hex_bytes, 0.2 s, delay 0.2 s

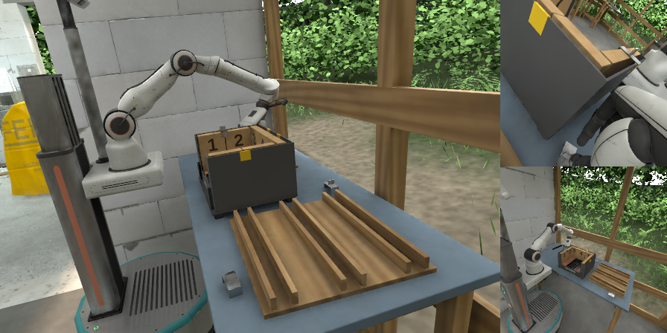R -14 390 1378, 0 100 -1, -79 0 -62, 4, tips 22 48 176, 22 85 178, 9 62 105, -14 57 94, -30 56 84. Base. Camera 475, -4 32 95, 99 11 0

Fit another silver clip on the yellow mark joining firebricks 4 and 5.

7E88068AC7F17DA801F70800800800800800800800800800800800800800800800800800800
